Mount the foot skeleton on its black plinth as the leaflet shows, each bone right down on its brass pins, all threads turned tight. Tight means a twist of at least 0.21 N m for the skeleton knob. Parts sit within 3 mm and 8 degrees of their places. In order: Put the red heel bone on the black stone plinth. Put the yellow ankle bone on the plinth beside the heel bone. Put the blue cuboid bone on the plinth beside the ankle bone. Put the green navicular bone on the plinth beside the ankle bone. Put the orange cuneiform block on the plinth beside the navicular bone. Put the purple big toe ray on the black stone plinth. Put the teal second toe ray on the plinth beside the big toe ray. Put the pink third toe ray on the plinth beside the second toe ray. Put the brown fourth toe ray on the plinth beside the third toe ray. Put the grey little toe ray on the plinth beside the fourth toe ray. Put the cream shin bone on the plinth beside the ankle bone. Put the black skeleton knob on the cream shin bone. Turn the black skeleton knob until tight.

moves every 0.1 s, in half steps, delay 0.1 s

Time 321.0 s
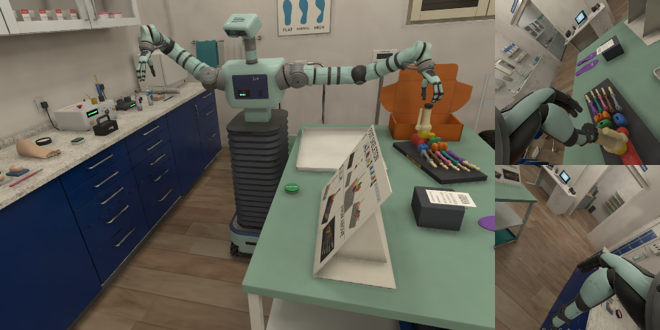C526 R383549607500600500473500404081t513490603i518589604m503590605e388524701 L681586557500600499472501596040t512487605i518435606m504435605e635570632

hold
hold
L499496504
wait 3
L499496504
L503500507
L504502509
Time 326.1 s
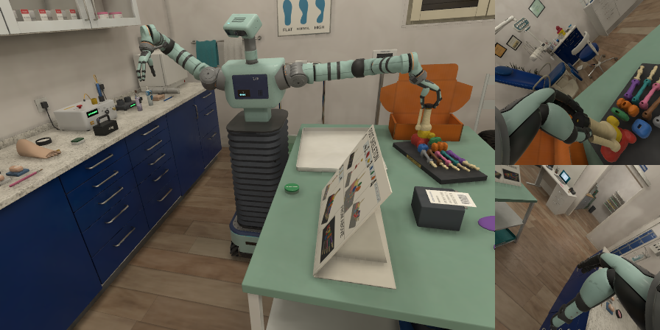C526 R383549607500600500473500404081t513490603i518589604m503590605e388524701 L683594558501600498401501515026t512480605i518441606m504440606e635562633

Lt501492498i500505499m500502499
L499496504500502500500t502477493i499513496m500507498
L499494504500512500500t503472490i499516494m501509497
L499494504500522500500
L499496504500526500500t503473490i499516494m501509497
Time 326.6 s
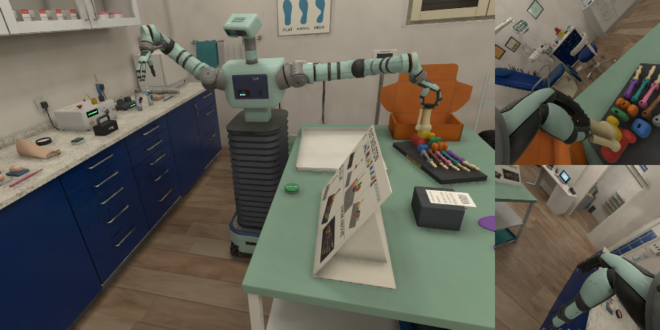C526 R383549607500600500473500404081t513490603i518589604m503590605e388524701 L683594558501600498402501519023t513478604i518443605m503441605e635563633

L499494504500526500500t502471489i499518494m500510497
L500494502500526500500t501468486i500520492m500511496
L498496502498526500500t500465484i500523491m500511496
L498496502498526500500t499464482i499523490
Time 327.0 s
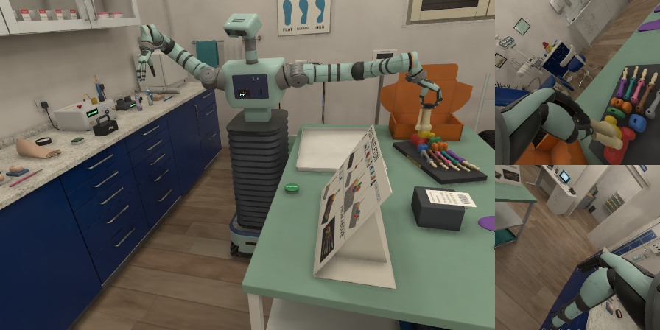C526 R383548607500600500473500404081t513490603i518589604m503590605e388523701 L683594558500600499407501538022t516478605i518443605m503443605e635567636

L500496502500528498500t499465483i497522491m501512496
L501496504500528498500m502512495
L503494507500526500500
L503496507500526500500t497466483
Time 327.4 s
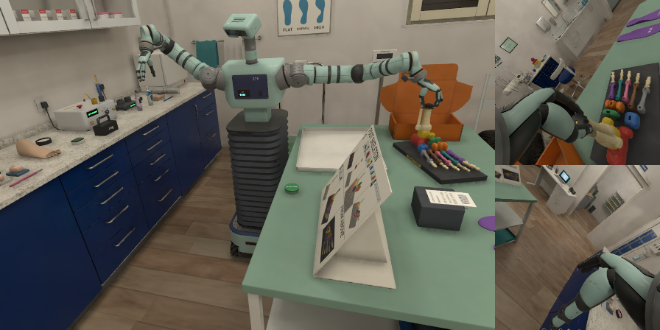C526 R383549607500600500473500404081t513490603i518589604m503590605e388523701 L683594558501600498417502556019t517476604i517445605m502442605e636571638

L501496506500526500500
L499496504500526500500
L501496506500528500500t493467483
L503494507500528500500
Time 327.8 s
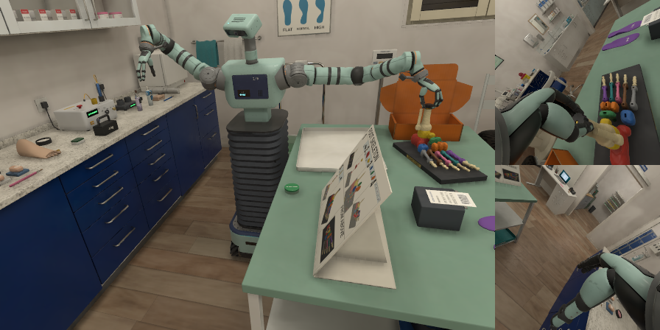C526 R383549607500600500473500404081t513490603i518589604m503590605e388523701 L683594558501600498432502573017t519474604i517446605m503443605e636574639

L503496507500526500500t492468484m501512495
L504496509500526498500
L506496510500526500500t491470484i500517492m501513495
L506496510500526500500
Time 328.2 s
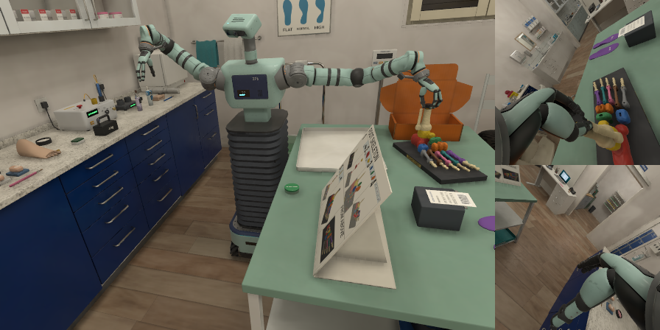C526 R382549607500600500473500404081t513490603i518589604m503590605e388523701 L682594558501600498446503584015t519473604i517448604m503443605e635575639

L506496510502526500500
L508496510502526500500t490475487i499511496m501515494
L508498508500528500500t491479489i499506498m501517493
L508498508500526500500t501475486i499511495m501516494
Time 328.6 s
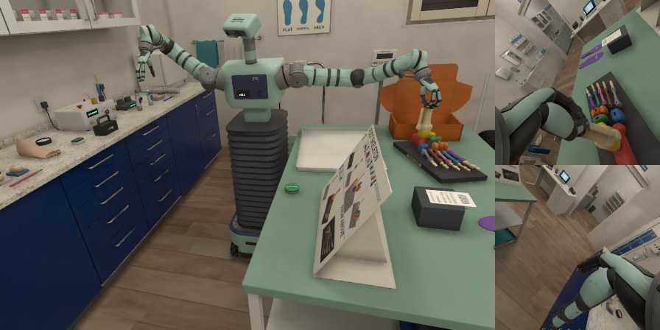C526 R382549607500600500473500404081t513490603i518589604m503590605e389523701 L682594558501600498464502593004t517466601i518457601m503441605e635576637

L508500508502524500500t502475486i499512495
L509500506502514500500
Lt499476486i498513494m500516495
L509498506500500500500t498475485
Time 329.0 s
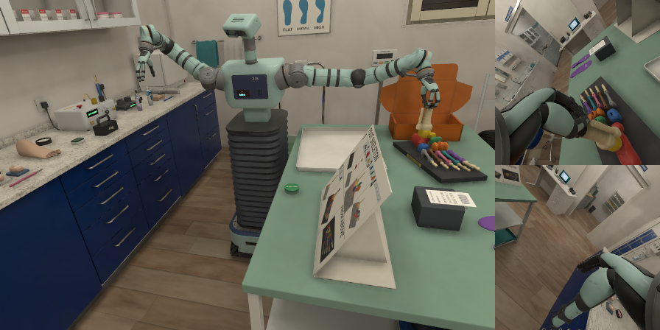C526 R382549607500600500473500404081t513490603i518589604m503590605e388523701 L682594558501600498481502598001t520464601i520457602m504443605e635575634

Lm500517494
Lt498474485i496513493
L506500508t499475486i495513493
L501500504t497482492i497509496m501513495
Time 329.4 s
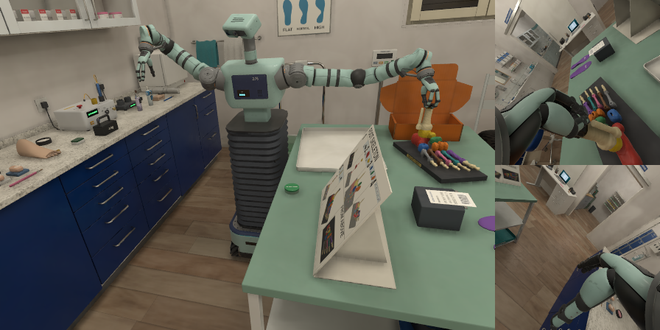C526 R382549607500600500473500404081t513490603i518589604m503590605e388523701 L682594558501600497482503598001t520464601i520457603m503444606e635575634

L499500504t494500500i499500500m501507498
Lt492511503i499493502m500502499
L505496505t492512503i500492502
L505488505t491513503m500503499
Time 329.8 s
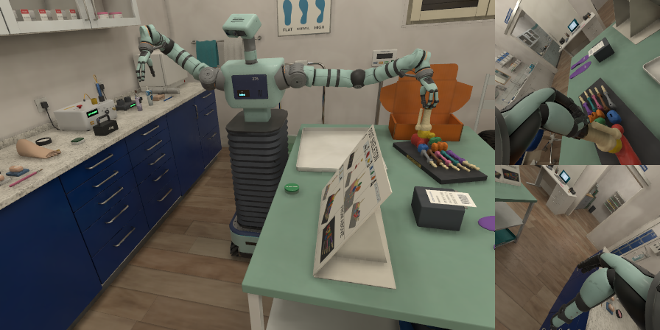C526 R382549607500600500473500404081t513490603i518589604m503590605e388523701 L681594558501600497481503598003t520464602i517453604m503444606e635576634

L505478505t489512502m500504499
L505472505t489508500
L503470505t489503499m500506498
L499474504
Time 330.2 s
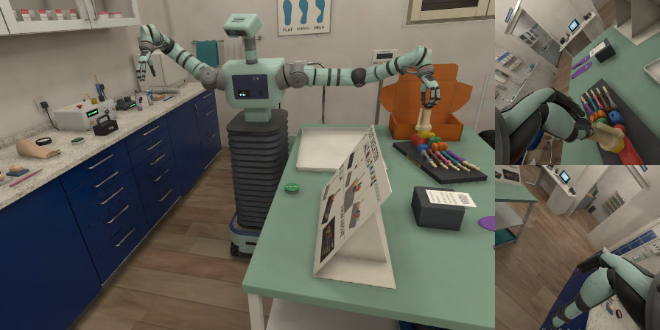C526 R383548607500600500473500404081t513490603i518589604m503590605e388523701 L682590558501600498481502598021t511480605i518447605m503446606e635572633

L498480502t501496500m500501499
L498484502t505495500m500499500
L498488502t505499500i500496500m500494501
Lt503507500i500491500m500489501
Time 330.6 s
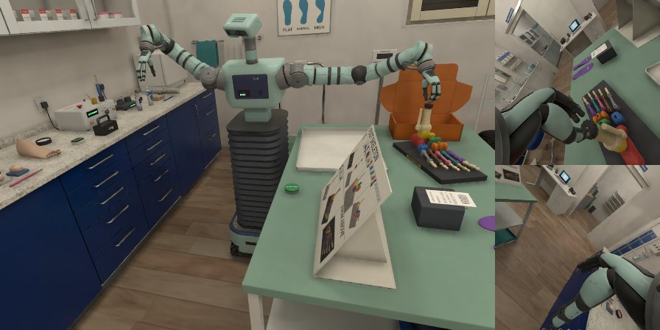C526 R383549607500600500473500404081t513490603i518589604m503590605e388524701 L682586558501600498481502598017t509477605i518447605m503448604e635571632

Lt501511500i500488500m500487501
Lt501509500
Lm500495500
hold
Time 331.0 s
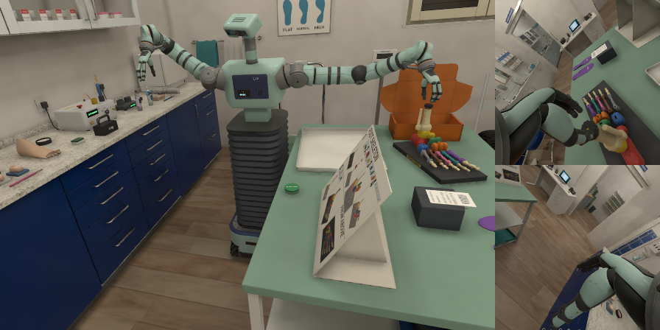C526 R383549607500600500473500404081t513490603i518589604m503590605e388524701 L682586558501600498481502598037t512485605i518436606m503436606e635570632

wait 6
L499494504
hold
hold
hold
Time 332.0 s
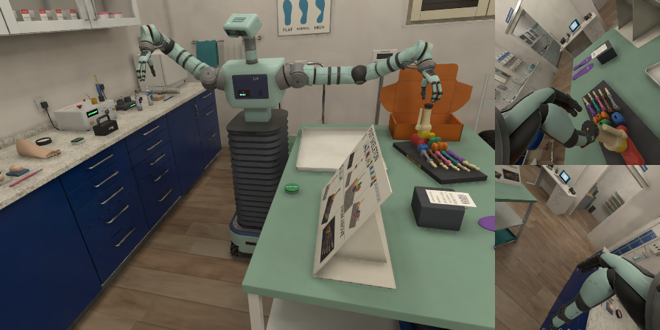C526 R383549607500600500473500404081t513490603i518589604m503590605e388524701 L682586558501600498481502598040t513487605i518434605m503434606e635570632

L501498504
L503502505
L505504505
L505504505
L505506505
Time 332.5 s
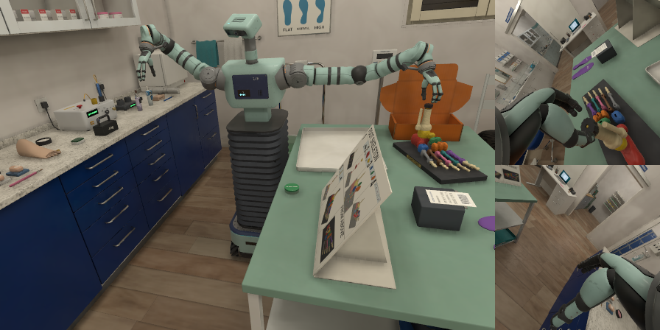C526 R383549607500600500473500404081t513490603i518589604m503590605e388524701 L683587559501600498481502598040t513487605i518434605m503434606e635571632

L501506504500502498500
L499506504
L500506502
L498508502
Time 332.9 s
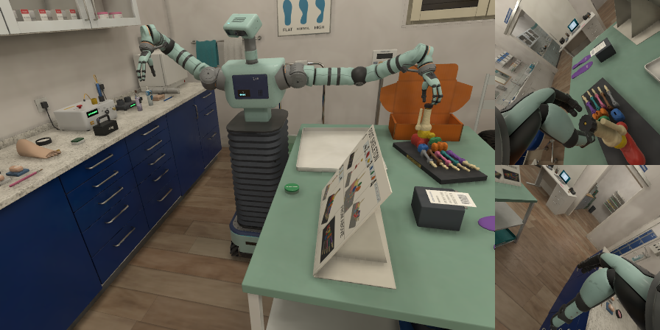C526 R383549607500600500473500404081t513490603i518589604m503590605e388524701 L683590559501600498482502598040t513487605i518434605m503434606e635572633

L497508503
L499506504
L500506502
L500506502
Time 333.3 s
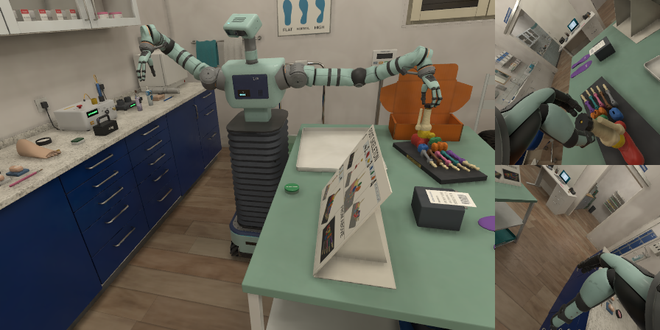C526 R383549607500600500473500404081t513490603i518589604m503590605e388524701 L683592559501600498481502598040t513487605i518434605m503434606e635574633

L500506502
L500504502
hold
hold
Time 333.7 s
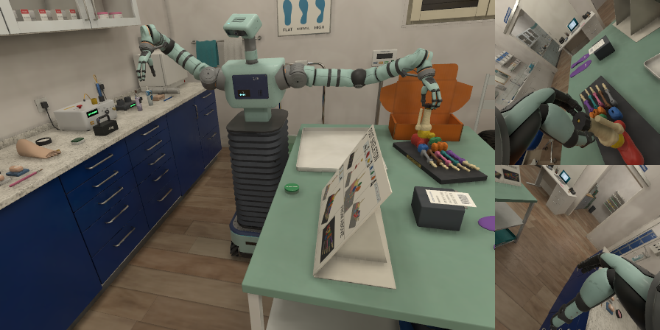C526 R383549607500600500473500404081t513490603i518589604m503590605e388524701 L683594559501600498481502598040t513487605i518434605m503434606e635575633

L497486503
L497474503
L499462504
L497450503
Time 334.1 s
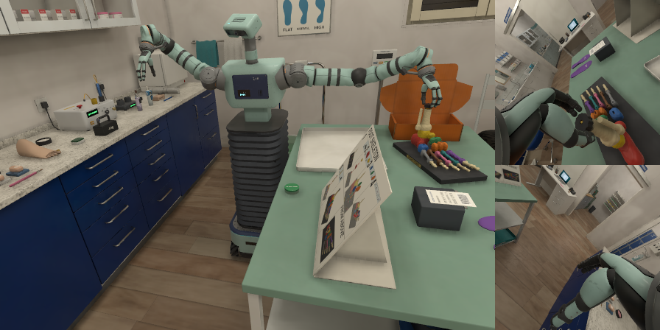C526 R383549607500600500473500404081t513490603i518589604m503590605e388524701 L683591559501600498482502598040t513487605i518434605m503434606e635574633

L488442509
L473436518
L454438532
L439446543
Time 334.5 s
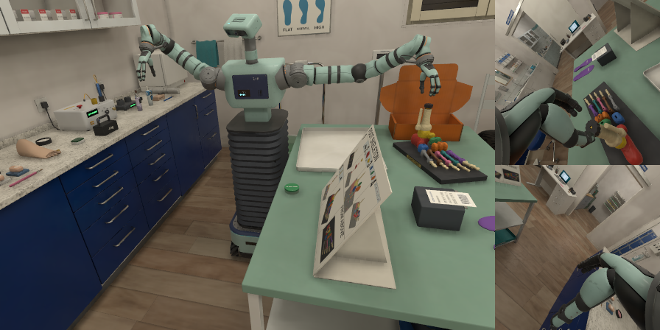C526 R383549607500600500473500404081t513490603i518589604m503590605e388523701 L679578562502600498481502598040t513487605i518434605m503434606e635569634

L436458545
L439468543500500502500
L446480537
L456490529
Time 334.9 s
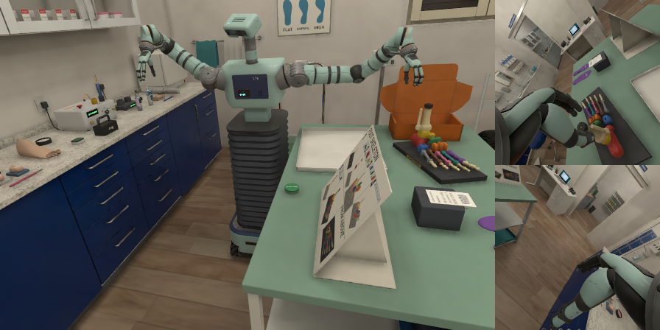C526 R383549607500600500473500404081t513490603i518589604m503590605e388523701 L666571571502600497481503598040t513487605i518434605m503434606e636571645

L471500520
L483508511
L492506506
hold
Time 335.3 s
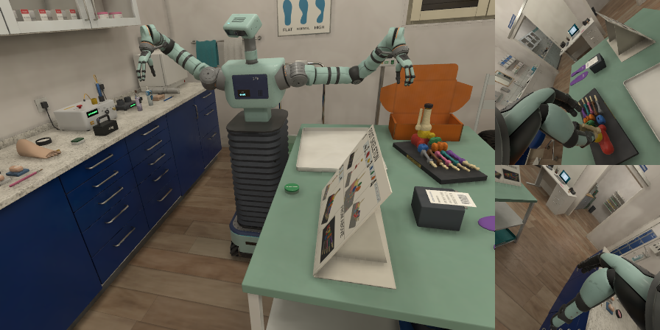C526 R383549607500600500473500404081t513490603i518589604m503590605e388524701 L660571574502600497481503598040t513487605i518434605m503434606e636574650

hold
hold
hold
hold
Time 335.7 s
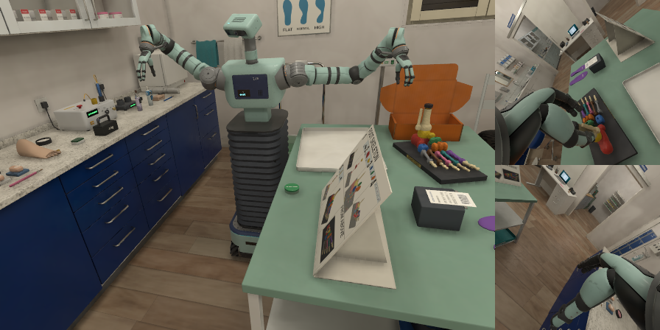C526 R383549607500600500473500404081t513490603i518589604m503590605e388524701 L660571574501600498481503598040t513487605i518434605m503434606e636574650

hold
hold
hold
hold
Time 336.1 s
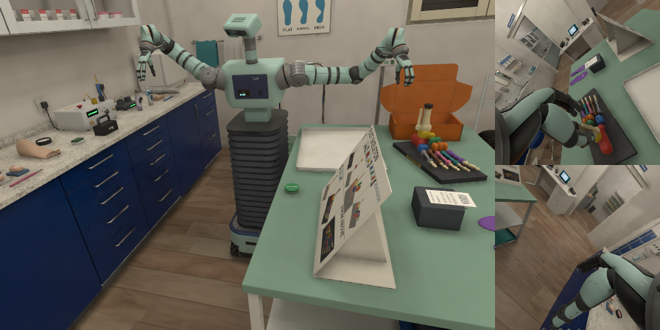C526 R383549607500600500473500404081t513490603i518589604m503590605e388524701 L660571574501600498481503598040t513487605i518434605m503434606e636574650

done
